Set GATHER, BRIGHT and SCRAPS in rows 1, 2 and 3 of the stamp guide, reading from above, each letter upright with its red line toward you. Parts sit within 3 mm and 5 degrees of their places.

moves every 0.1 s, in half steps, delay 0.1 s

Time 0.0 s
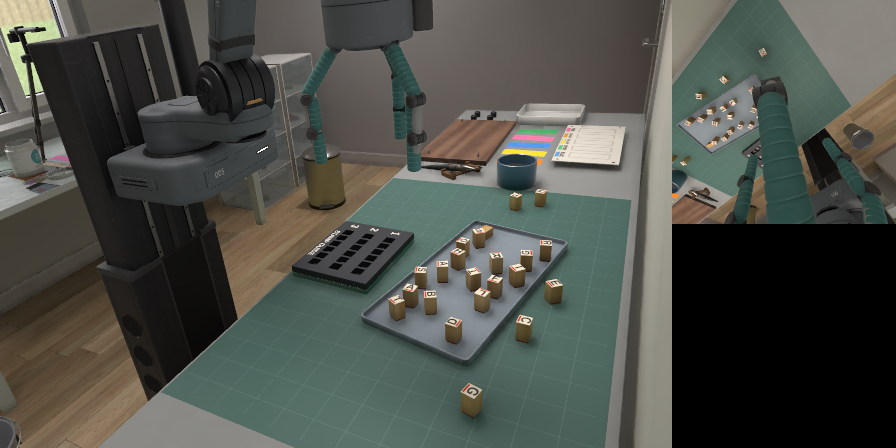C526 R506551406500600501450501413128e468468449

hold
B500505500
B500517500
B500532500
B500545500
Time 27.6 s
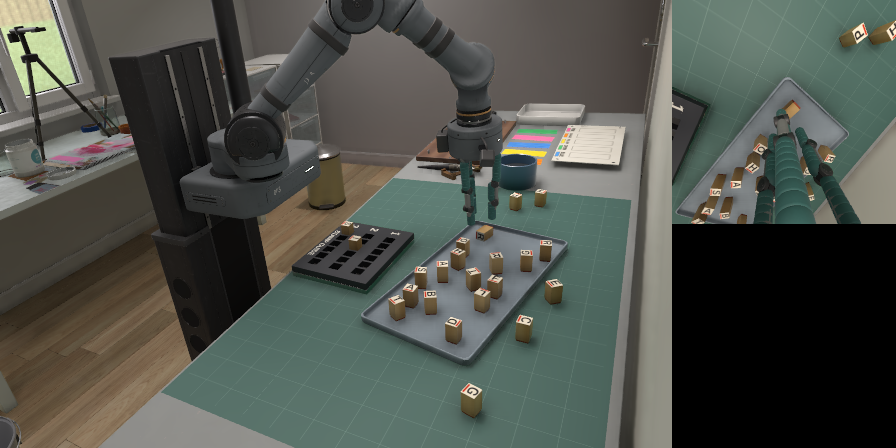C526 R560618489506600506574491566037e506511485

hold
R500500500
hold
R498502501
R499510503
R501520502500502500500
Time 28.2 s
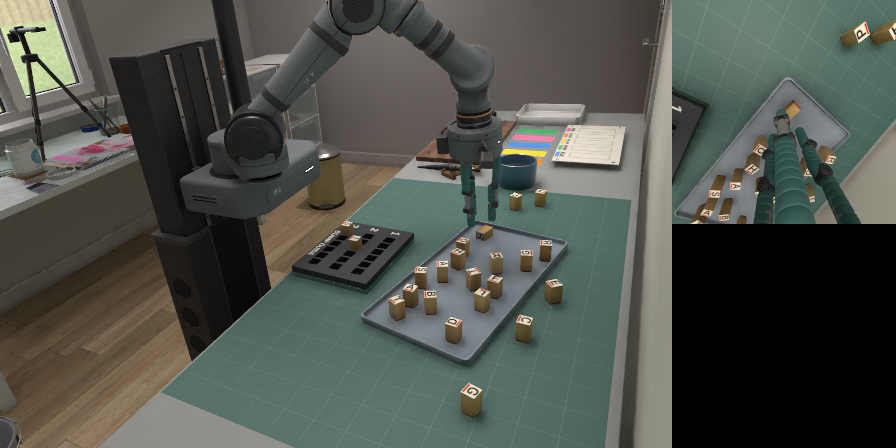C526 R560618489506600506574492566037e507511485

R502532503
R502540503
R501540502e509524499
R503532501
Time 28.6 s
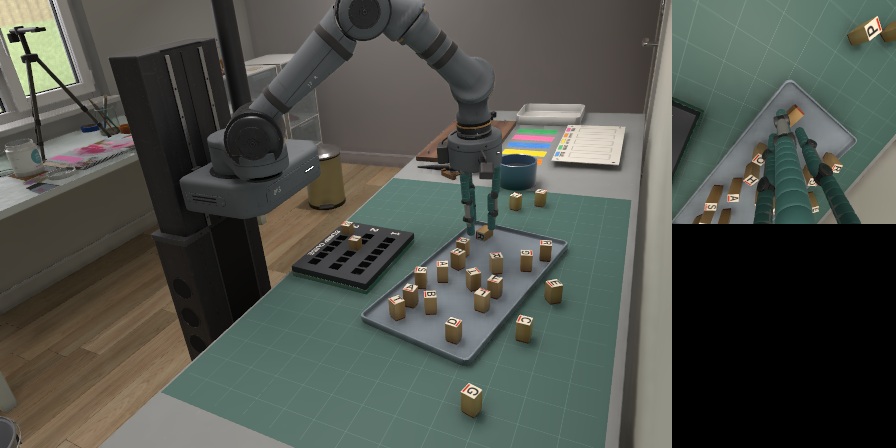C526 R560626490506600505575492566037e510516485

R503522501
R501516502502500499477
R501508502
R500504500
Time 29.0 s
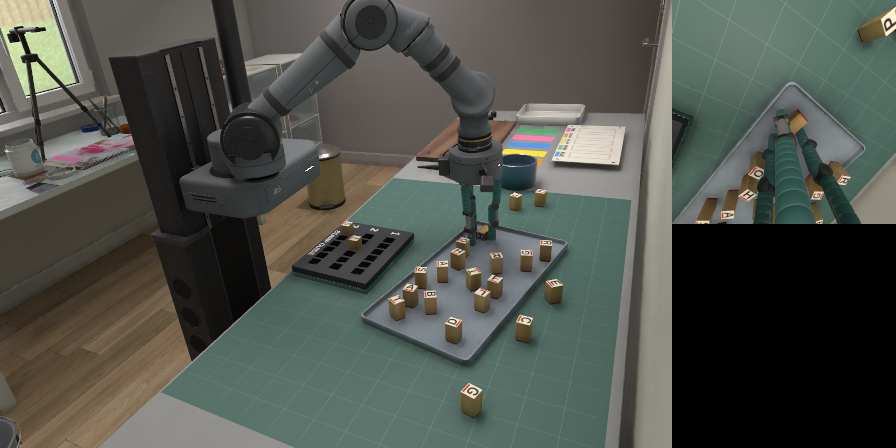C526 R560630490506600506575491566034e511518485

hold
hold
hold
hold
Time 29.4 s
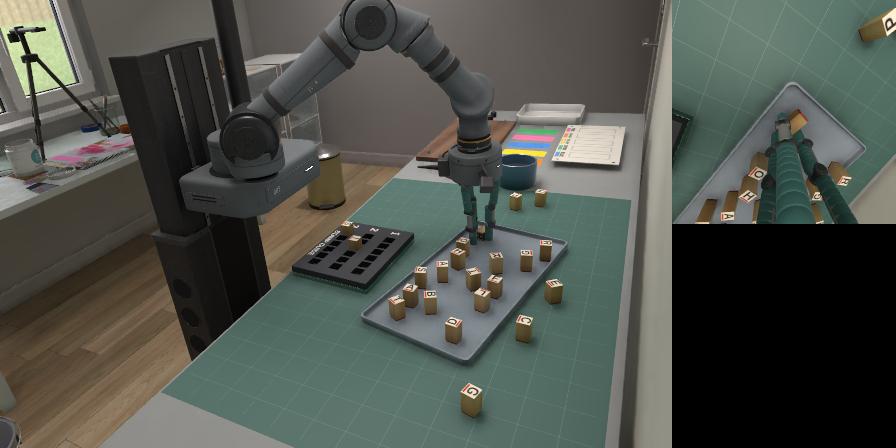C526 R560630490507600506575491566024e511518485

hold
hold
hold
hold
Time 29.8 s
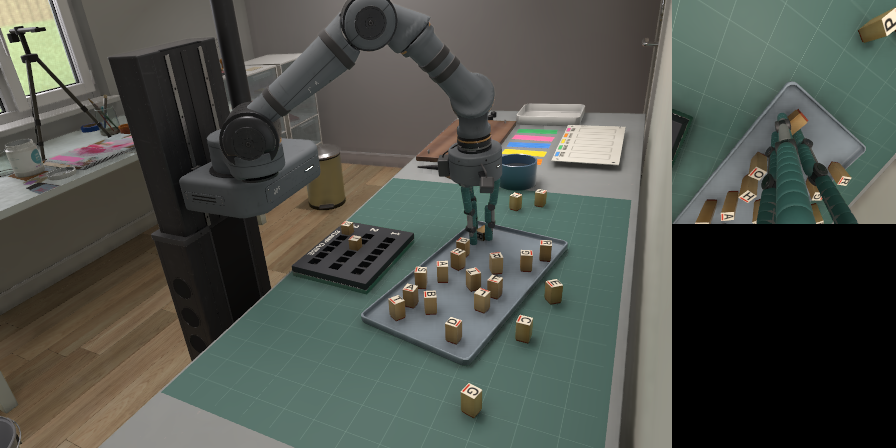C526 R560630490507600506575491566024e511518485

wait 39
R500498500497500499500
R497480502493496500500
R493456507487492499500
R484438513476486499500
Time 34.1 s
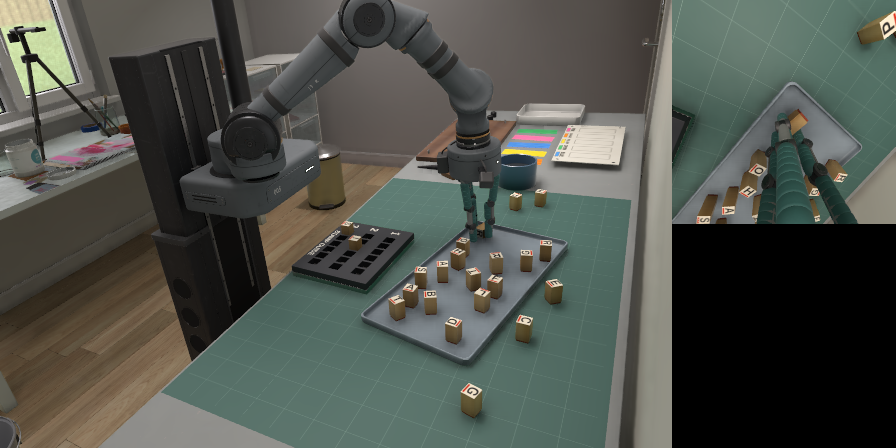C526 R560625491507600501573494568024e509515487

R479430516467480500500
R478430517462478501500
R476436518461478502500
R475460517459478503500
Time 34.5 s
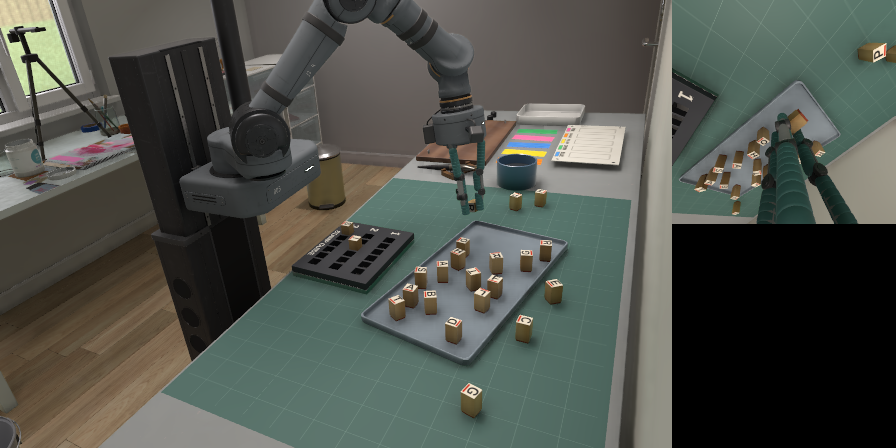C526 R555611494509597477561512578024e502506498

R478486517458478506500
R478500517457478507500
R476502518458478509500
R476502518458480509500
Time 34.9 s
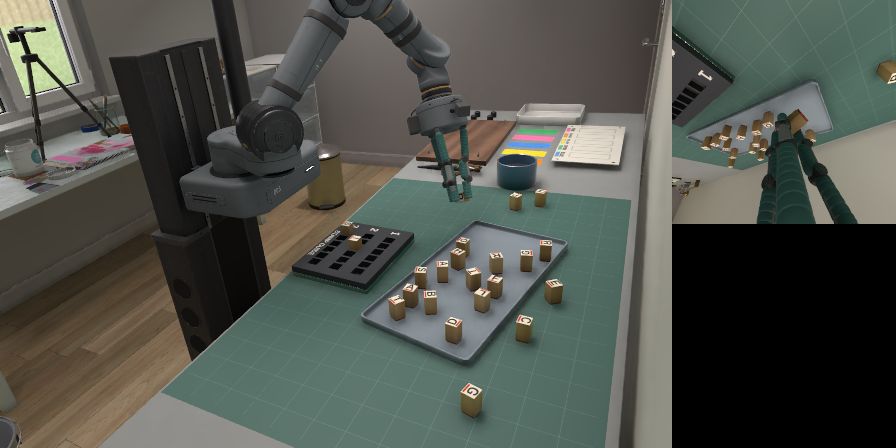C526 R549609498511586451546540579024e503507512

R476500518459482510500
R476502518460482512500e517538577
R476502518460484512500e517544580
R475502517459484515500e518548582
